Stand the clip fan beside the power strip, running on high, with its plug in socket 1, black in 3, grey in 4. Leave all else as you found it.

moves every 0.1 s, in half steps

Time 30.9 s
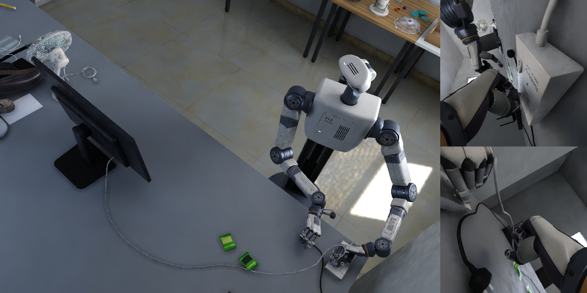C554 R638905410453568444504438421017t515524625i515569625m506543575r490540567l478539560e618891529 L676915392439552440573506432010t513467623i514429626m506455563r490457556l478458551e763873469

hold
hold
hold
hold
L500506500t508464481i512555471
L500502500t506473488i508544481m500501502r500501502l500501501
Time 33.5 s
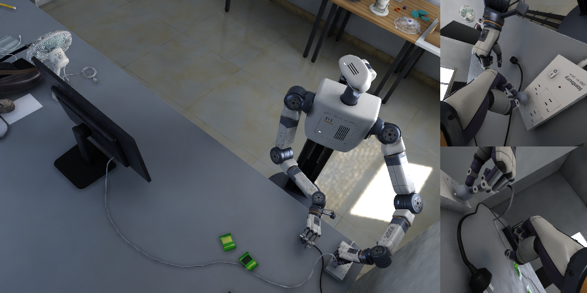C554 R638905410453568444504438421017t515524625i515569625m506543575r490540567l478539560e618891529 L675908391479596480573501431000t516464623i516441624m506457573r490459565l479461558e751857444

Li499496502l500500502
hold
Li500501500
hold
R498500504500498500500 L500504498i500501499
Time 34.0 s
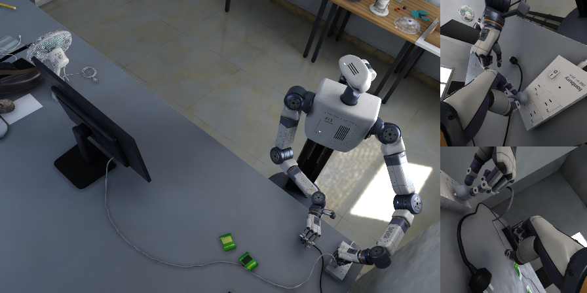C554 R638905410453568444504438421017t515524625i515569625m506543575r490540567l478539560e618891529 L675908391480596480573501432005t515468624i515439626m506457574r490460566l479461560e750857444

R496494522504494498500e471504514 L502510496
R493488544508488497500e444504526 L502518496
R486478561512480495500e425504541 L504524498
R479472567517474491500e416500548 L504530498r499500501
R476468558519472491500 L506536498i500501500
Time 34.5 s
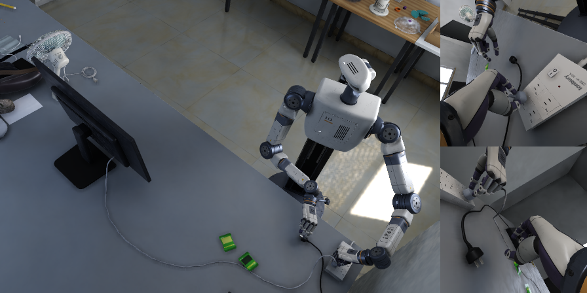C554 R636900423465575444513445417017t515524625i515569625m506543575r490540567l478539560e605892537 L675909391479596480573502431006t515468624i515438625m506457575r490460565l479461560e750857444

R477468542519472491500e424488527 L508540499
R485480519512480495500e453490513 L508538499
R494494504e482496505 Li500502500
Re496500500
Lt499499500r500500502
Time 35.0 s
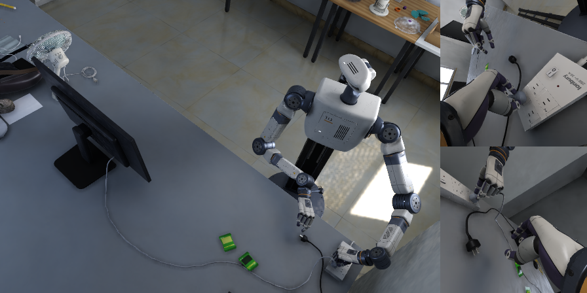C554 R633897428473580446522450416017t515524625i515569625m506543575r490540567l478539560e595890540 L675910391478595480573502432007t515468624i515437625m506457575r490460565l478461560e750858444

Li500503500
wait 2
R501504490 Lt500499501r501500503
R499504488 Li501504500
R499504490 Lt500498500
Ll500500499
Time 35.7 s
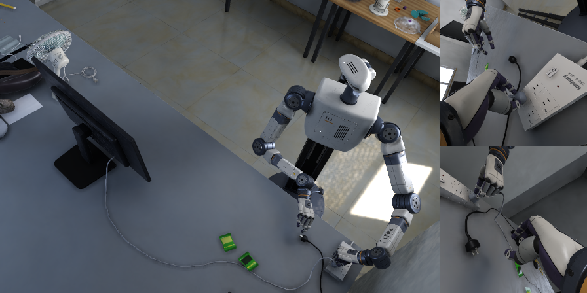C554 R633897427473580446521450416017t515524625i515569625m506543575r490540567l478539560e595890540 L675910391478595480573502432006t515468625i515437626m506457575r491460566l479461560e750858444

hold
Li501505499r499500502
L506534496
R492494503506492496500 L508538497
R483480517513482493500 L508544495
R481478517512480495500 L508546495i501506499
hold
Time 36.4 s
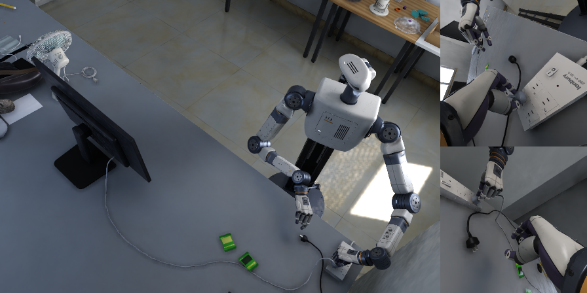C554 R631894431480583448528454416017t515524625i515569625m506543575r490540567l478539560e586887540 L675910391478595480573502432006t515468625i515437626m506457575r490460566l478461559e749858444

hold
Lt500498499
L508542497i501507499
R498504494 Li501507498
hold
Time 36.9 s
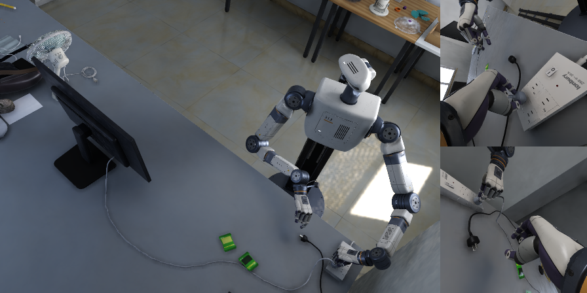C554 R631894431481584449529455416017t515524625i515569625m506543575r490540567l478539560e585886539 L675911391477595480573503431006t515468624i515438626m506457575r490460566l478461559e749858444

hold
R496496502506494496500 L508546499i501507499
R489488509508488495500 L508550501
R490490505508488497500
R496500498504494498500 Lt501497499
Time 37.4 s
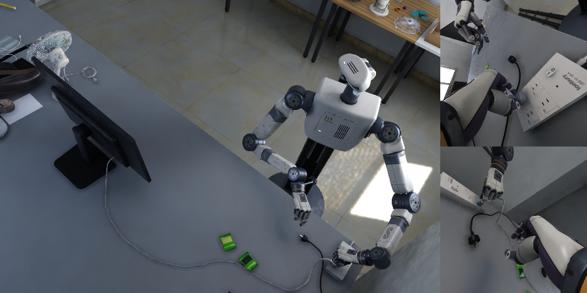C554 R629891433486586451533457416017t515524625i515569625m506543575r490540567l478539560e580883540 L675911391477595479573503432007t515469624i515439625m506457574r490460566l478461559e750858445

Lt501496499i501507499r500499502
hold
Lt501495500m500499500
R499504492
hold
R499506488 Lt501494499
R499506488
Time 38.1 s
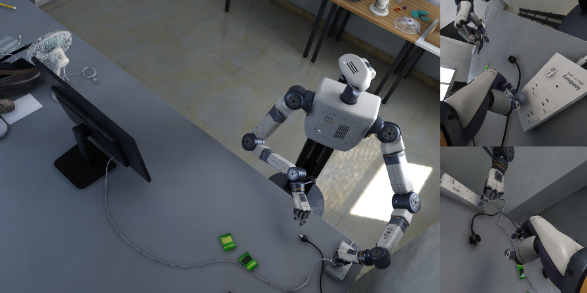C554 R629892433486586451533457416017t515524625i515569625m506543575r490540567l478539560e579883539 L675911391477595479573503432007t515469625i515438625m506456574r490460566l478461559e750858445

hold
hold
L504530498502500496500t502500499i501501499m500500501
L506510500500500500500t501514499i500487500
L515490513494500506500t502523499i501478500m500501501r499500502
L528468528487498513500t501522499i501476499
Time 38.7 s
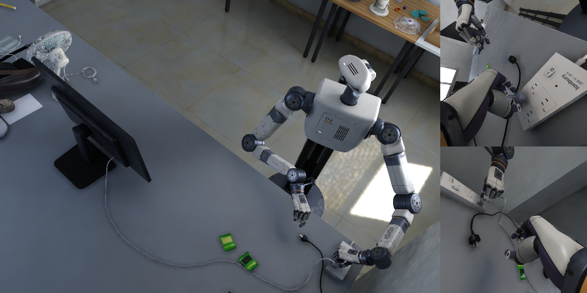C554 R629892432486586451533458416017t515524625i515569625m506543575r490540567l478539560e579883539 L676911391476595479573503432017t516475624i516432625m506456575r490460566l478461559e753859446

L539456547482494521500t500511500i500487500
L540454555486486523500t499503500i499497500m500500499r500500499e604480562
L522464552503472516500
L499474542521460510500r501500499
L483482537534456506500
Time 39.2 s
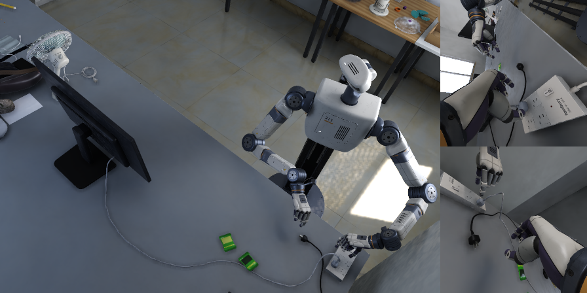C554 R629892432486586451533458416017t515524625i515569625m506543575r490540567l478539560e579883539 L682900403468590470583512446041t515491624i515415625m506457574r490460567l478461559e773855458

L481486535536454505500
L481488535536454505500
L480488533536454505500
L474490532536454505500
L468494530534454502500
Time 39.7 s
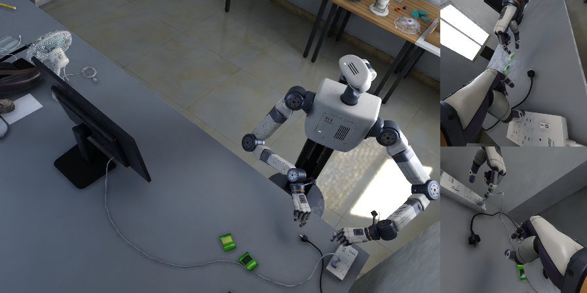C554 R629892432486586451533458416017t515524625i515569625m506543575r490540567l478539560e579883539 L677897412473595487596526488040t515491624i515415625m506457574r490460567l478461559e777854462

L462500529534454504500
L460500529534454504500
L460502529536454505500
L458502527536452505500
L458504527536452505500
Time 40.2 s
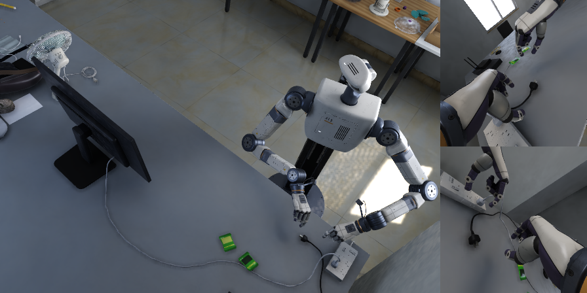C554 R629892432486586451533458416017t515524625i515569625m506543575r490540567l478539560e579883539 L668897419472596503592526528040t515491624i515415625m506457574r490460567l478461559e775858463

L458504529534452504500
L458502529534454504500
L458502529536454505500
L460502529536454503500
L460504529534454502500
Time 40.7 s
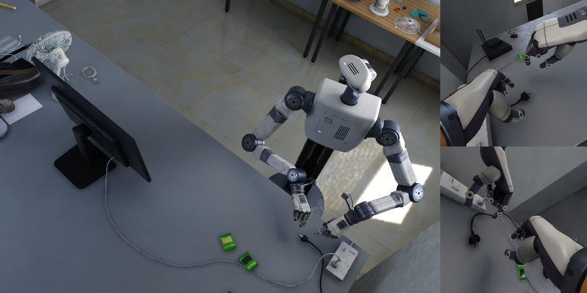C554 R629892432486586451533458416017t515524625i515569625m506543575r490540567l478539560e579883539 L657898427463591520569512571040t515491624i515415625m506457574r490460567l478461559e766870468

L464504526530458502500
L472502520524468504500
L485502511514482501500
hold
L500502500500498500500
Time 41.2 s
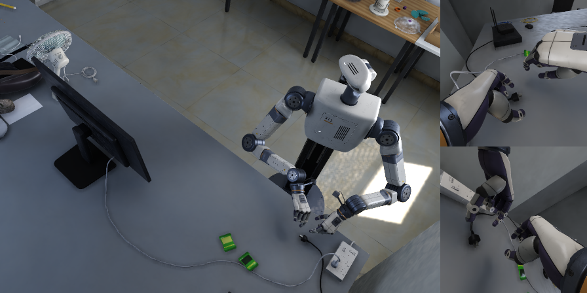C554 R629892432486586451533458416017t515524625i515569625m506543575r490540567l478539560e579883539 L651898432457586525551500586040t515491624i515415625m506457574r490460567l478461559e758878473

L500500500
hold
hold
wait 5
L498506498502500502500t500498500i500502500
L491536485509502513500t500495500i500505500
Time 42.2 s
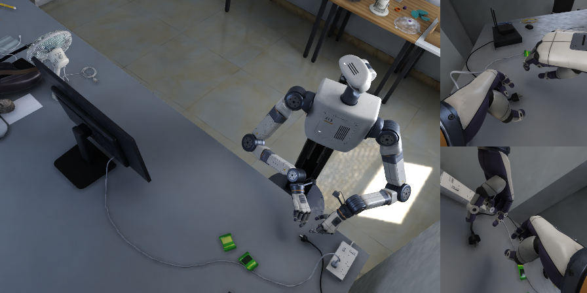C554 R629892432486586451533458416017t515524625i515569625m506543575r490540567l478539560e579883539 L650898432456586525550501586040t515491624i515416625m506457574r490460567l478461559e758878473

L482570473516504523500i500505500
L478590464520504529500t500495500i500505500
L478588464518504529500t500496500i500505500
L484574473511502519500i500505500
L491558483503500508500t500497500i500505500
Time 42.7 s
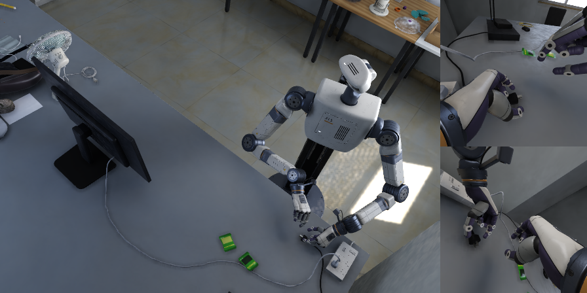C554 R629892432486586451533458416017t515524625i515569625m506543575r490540567l478539560e579883539 L645916425441572538554499584029t515484624i515424625m506457574r490460567l478461559e756879473

L494534494t500496500i500505500
Li500505500
Lt500496500i500505500
Lt500497500i500505500
Lt500497500i500505500
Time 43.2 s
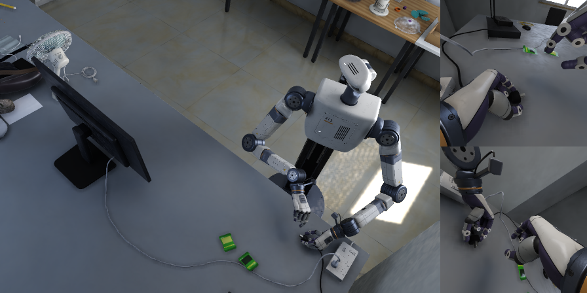C554 R629892432486586451533458416017t515524625i515569625m506543575r490540567l478539560e579883539 L645921424441571538553500585021t515479624i515431625m506457574r490460567l478461559e754880473

Lt500497500i500505500
Lt500497500i500505500
Lt499496500i500505500
Lt500493499i501508498r500500499
Lt502476493i504525490m500500498r500500497l501499498
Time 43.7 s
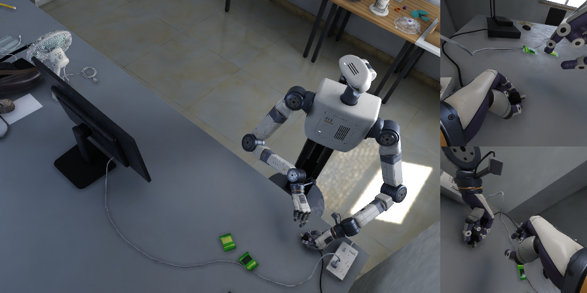C554 R629892432486586451533458416017t515524625i515569625m506543575r490540567l478539560e579883539 L645920424441571538553500585016t515477624i515435626m506457574r490460566l478461559e754880473

L500502500t504460483i507538479m500500497
Lt505456479i508541476m500500497r500500497l501499497
Lt506455478i509541475m500500497r500500497
Lm500500497r500500497l500500498
L502488498496502500500t505457479i509543475m500500497r500500497l500500498
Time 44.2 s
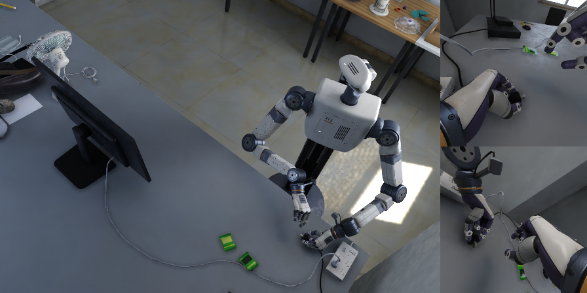C554 R629892432486586451533458416017t515524625i515569625m506543575r490540567l478539560e579883539 L645921424441571538553500585012t516473624i515436625m506457570r490460562l479460556e754880473

L506468496486508499500m500500497r500500497l500500498
L510444495474516496500
L517430491463524491500i510544474m500500497r500499497l500499498
L523436488457528491500
L529454484455532491500m500500497l500499498
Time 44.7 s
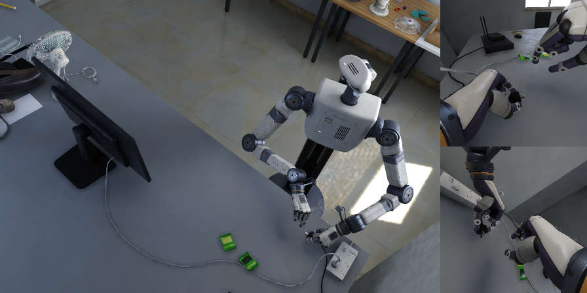C554 R629892432486586451533458416017t515524625i515569625m506543575r490540567l478539560e579883539 L648909422449582527565516574012t516473624i515436625m507456565r491459558l479459552e760875469

L535476482455532491500m500499498r499499499
L538484479453530491500
L539488481453530491500
L539490481455530491500m500499499r500499499
L539492481455532491500
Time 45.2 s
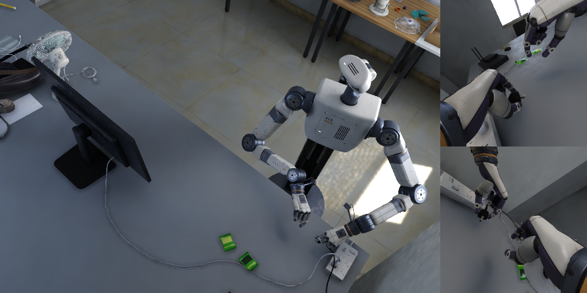C554 R629892432486586451533458416017t515524625i515569625m506543575r490540567l478539560e579883539 L658905416461592504583533544013t516473624i515436625m507455563r490458557l478459551e769864463

L539492481455532491500
L539492481453532491500
L539492481453530491500
R504504494498504502500 L541492481453530491500
R515514481496508504500 L541494481453530491500
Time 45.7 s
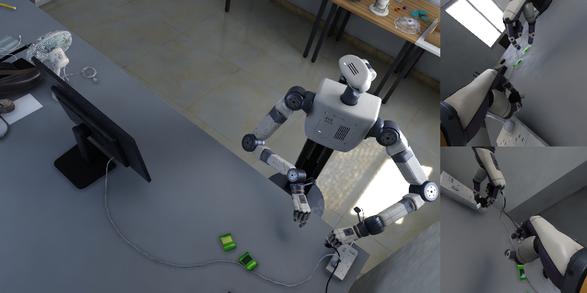C554 R629892432485586451533457416017t515524625i515569625m506543575r490540567l478539560e580883539 L668903411466591477593536507013t516473624i515436625m507455562r490458556l478459551e776855462

R528526468492514505500 L541496481453532491500
R537534457490518505500 L542496479453532491500
R544540451487522507500 L539498481451532488500
R544542447487524509500e600526475 L535506482451532488500
R544542449487524509500e598518473 L531516486453530491500
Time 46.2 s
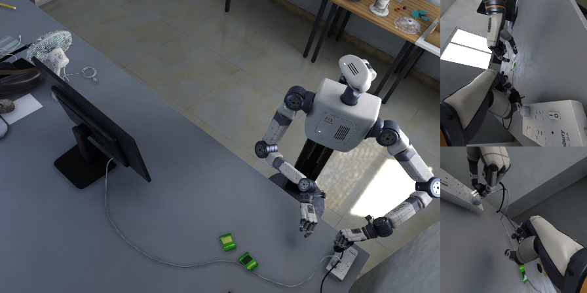C554 R638901421473581447522452415017t515524625i515569625m506543575r490540567l478539560e600890535 L678902405464580451592522469013t516473624i515436625m507455562r490458556l478459551e782851464

R544540449487524507500e594510473 L529524486453530491500
R543538455487520507500e581500468 L525526490457528491500
R537530463489518507500e551490462 L521524491462524493500
R522520473492512505500e525488464 L514516495474518496500
R509510485e508494478 L506508496486510497500
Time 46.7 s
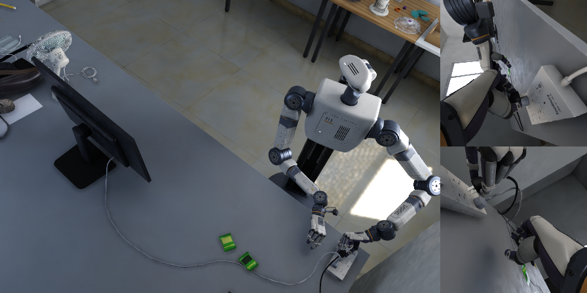C554 R646908411460574446511445417017t515524625i515569625m506543575r490540567l478539560e616890527 L683906402457564436585503447013t516473624i515435625m507455562r490458556l478459551e783854469

hold
hold
Lt504459480r500499499
hold
hold
R500498502
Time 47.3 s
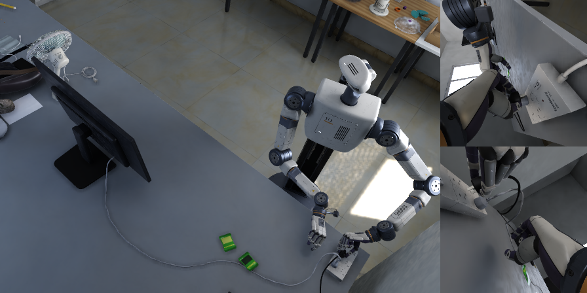C554 R647909410459573445511444418017t515524625i515569625m506543575r490540567l478539560e616890526 L683907402456562435583501445013t516473624i515436625m507455562r490457556l478459551e783855469

R502496506
R501496508
hold
hold
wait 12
Lt503459480
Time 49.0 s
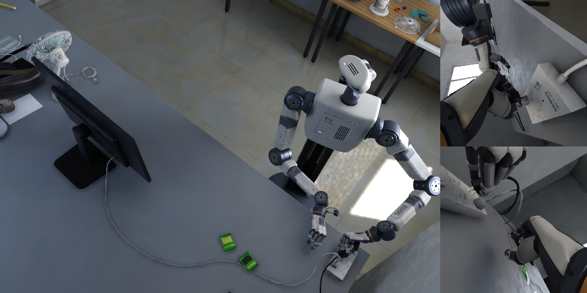C554 R647908411459573445511444417017t515524625i515569625m506543575r490540567l478539560e616890527 L683907402456562435583501445013t516473624i515436625m507455562r490457556l478459551e783855469

hold
hold
hold
hold
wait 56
L502516502501504508500
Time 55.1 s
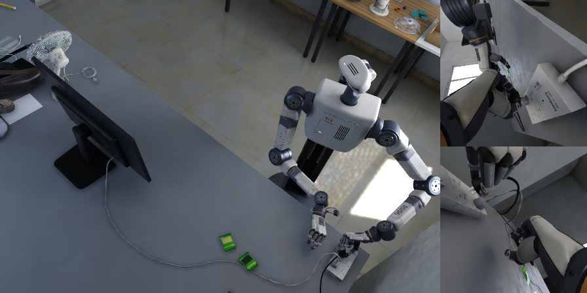C554 R647908411459573445511444417017t515524625i515569625m506543575r490540567l478539560e616890527 L683907402456562435583501445013t515473623i515435625m507455562r490457556l478459551e783855469

L502528504503506514500
L502526504503506512500t506459480
L502510500500502506500
hold
hold
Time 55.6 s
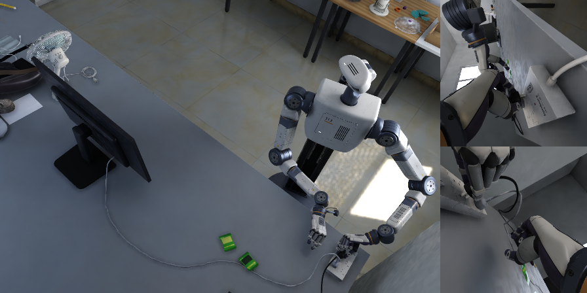C554 R647908411459573445511444417017t515524625i515569625m506543575r490540567l478539560e616890527 L684911402450560437581507442013t516473624i515435625m507455562r490457556l478459551e780860473

hold
L500500500
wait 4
L500502500
L500506500
L500508500
L500508500
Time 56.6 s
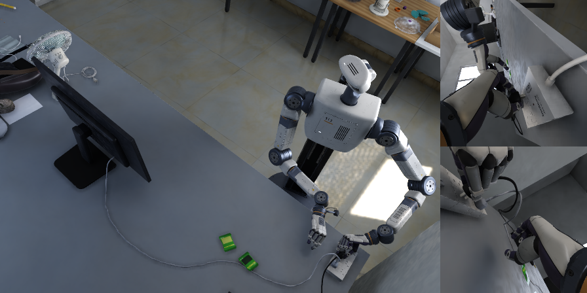C554 R647908411459573445511444417017t515524625i515569625m506543575r490540567l478539560e616890527 L683912402450560437581507442013t516473624i515435625m507455562r490457556l478459551e780861473

L500506500
hold
hold
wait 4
L500500500
L500496500
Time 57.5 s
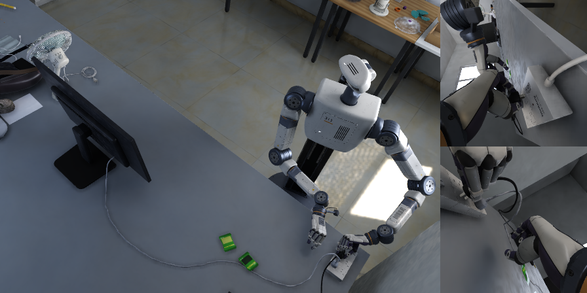C554 R647908411459573445511444418017t515524625i515569625m506543575r490540567l478539560e616890527 L684912402450559437581507442013t515473623i515435625m507455562r490457556l478459551e780861473

hold
L500494500
L500496500
Lt504459480
hold
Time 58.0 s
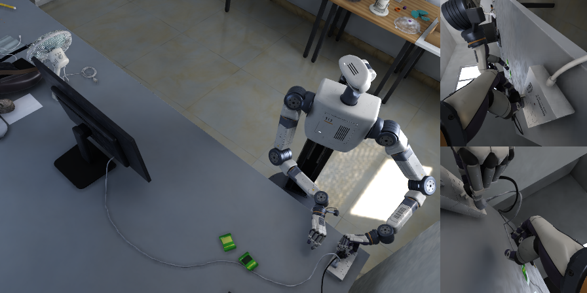C554 R647908411459573445511444418017t515524625i515569625m506543575r490540567l478539560e616890527 L684911402450560437581507442013t516473623i515435625m507455562r490457556l478459551e780861473

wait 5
L500502500
L502504502
L502504502
L502504500
L500504498
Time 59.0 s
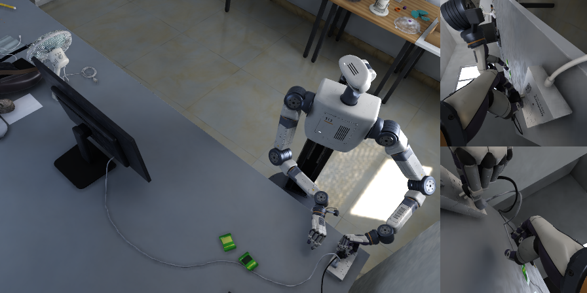C554 R647908411459573445511444417017t515524625i515569625m506543575r490540567l478539560e616890527 L684912402450560437581507442013t516473623i515435625m507455562r490457556l478459551e780861473

L498502498
hold
L498502498
L498502498
L498502498
L498504498
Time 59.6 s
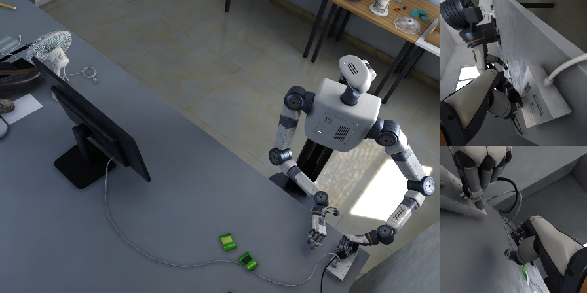C554 R647908411459573445511444417017t515524625i515569625m506543575r490540567l478539560e616890527 L683912402450560437581507442013t515473623i515435625m507455562r490457556l478459551e780861473

L500502500
hold
L500500500
hold
hold
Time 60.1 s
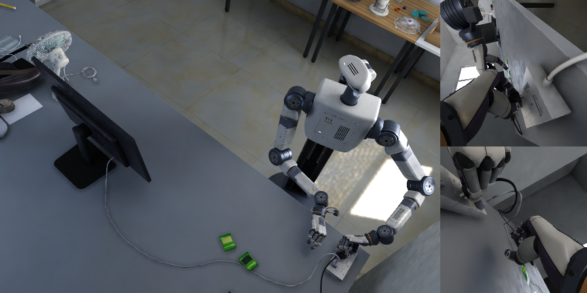C554 R647908411459573445511444417017t515524625i515569625m506543575r490540567l478539560e616890527 L683913402450560437581507442013t515473623i515435625m507455562r490457556l478459551e780862473

hold
hold
L500504500
L500508502502500502500
L502514502504500504500
L504516502506500506500
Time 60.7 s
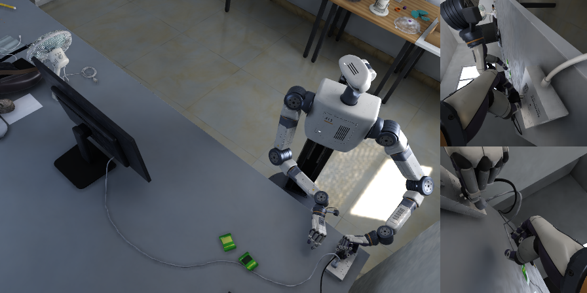C554 R647908411459573445511444418017t515524625i515569625m506543575r490540567l478539560e616890527 L684913402449559438581509442013t513472623i515435625m507455562r490457556l478459551e779863474

L504520500505500508500
L504522500505500508500
hold
Lt509460481i510546473
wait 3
L500508500t508471489i507535484
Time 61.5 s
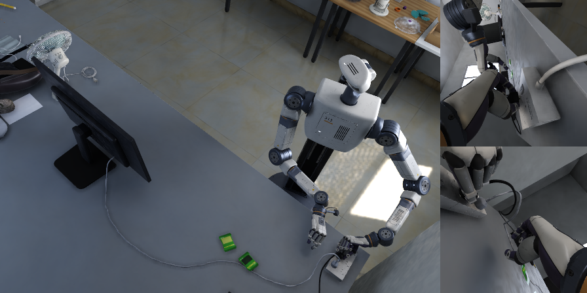C554 R647908411459573445511444418017t515524625i515569625m506543575r490540567l478539560e616890527 L684915402446558439581515443012t510472623i515434625m507455562r490457556l478459551e777866476

L500504500t502491498i501511497
L498494498502504494500t500501500i500498500e505482484
L498482496503506488500t500503500i500496500
L497466492503510482500t500505500i500495500m500500501r500500501
L496460494503510480500t502505501i500495500m500501505r500501502l500501504
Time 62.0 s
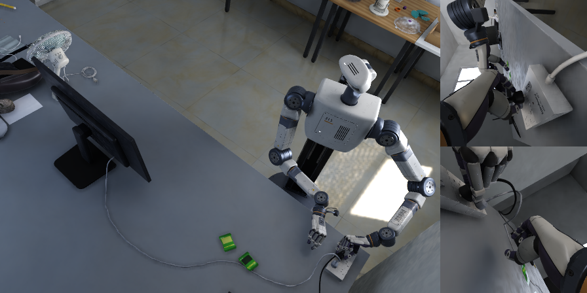C554 R647908411459573445511444418017t515524625i515569625m506543575r490540567l478539560e616890527 L684911401449564442579508439019t511477623i515430625m507455563r490457556l478459551e779861471

L498472494503506486500t503503501i500497500m500501506r500502506l500501503
Lt503501501i500499500m500500506r500501504l501503504
Lt502500500m500500506r500501506l501501504
Lm500501505r500501505l500501504
Lt501500500r500502503
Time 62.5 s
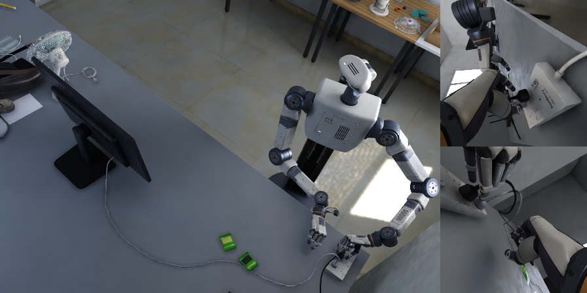C554 R647908411459573445511444417017t515524625i515569625m506543575r490540567l478539560e616890527 L684909401451567444578506438022t514479624i515428625m507456573r490460564l478461558e779857467

Li500501500r500500502l500500502
Lm500500501r500500501
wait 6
L498498500515500487500t500497500i500504500
L496494498528500476500t500494500i500506500
L497492492534498468500t502485497i502515496m500500499r500500499l501500499
